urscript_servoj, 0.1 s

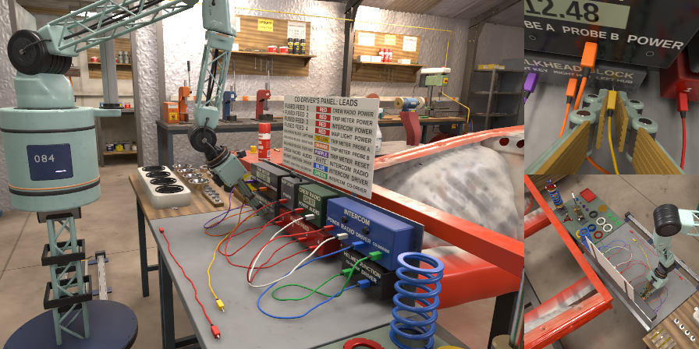R joints -53 67 125 -30 -47 -9, 368 655 62, 0 61 -79, 100 -1 -1, 11. Torso joints 318. Camera 1513 123 483, -88 42 -23, 42 91 1
servoj([-0.9280, 1.1660, 2.1824, -0.5151, -0.8270, -0.1580])
rq_move(239)
set_torso([0.318])

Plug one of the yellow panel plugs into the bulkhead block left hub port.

servoj([-0.9420, 1.1660, 2.1627, -0.5125, -0.8157, -0.1428])
rq_move(255)
